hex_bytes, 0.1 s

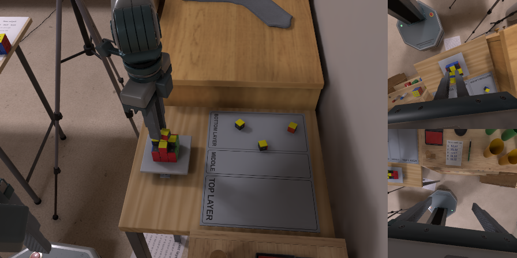R -212 406 102, 0 100 0, -17 0 -99, 128. L -110 620 515, 1 100 0, 32 0 95, 17. Base. Camera 1603, -4 77 64, 100 5 0

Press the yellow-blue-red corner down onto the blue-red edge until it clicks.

8008008008008008000008367EA8008028027A7ED5800800800
